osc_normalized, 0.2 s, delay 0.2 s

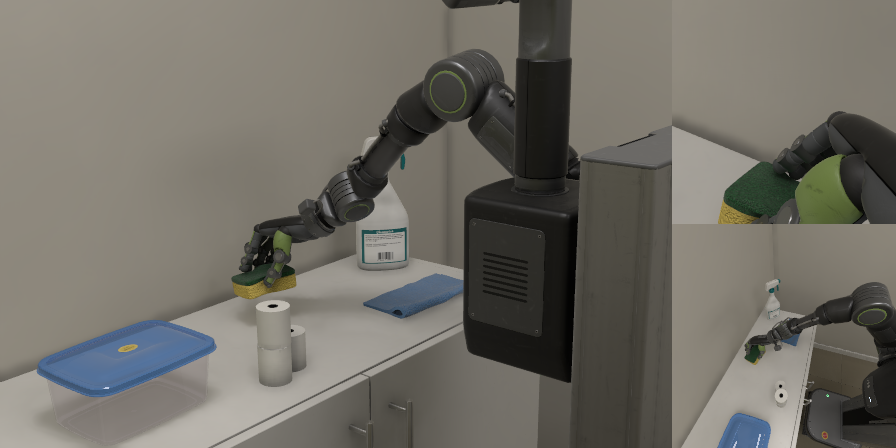R 623 -49 94, 19 44 -88, 98 -7 18, 45, tips 17 16 114, 25 73 114, 7 81 114, -12 74 111, -28 74 99. Camera -538 1004 607, 65 -71 -27, -74 -67 -3

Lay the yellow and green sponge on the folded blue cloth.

[-0.125, -0.274, 0.004, 0.013, -0.031, 0.051, 0.27, 0.000, 0.000, 0.000, 0.000, 0.000, 0.000, 0.000, 0.000, 0.000, 0.000, 0.000, 0.000, 0.000, 0.000, 0.000]
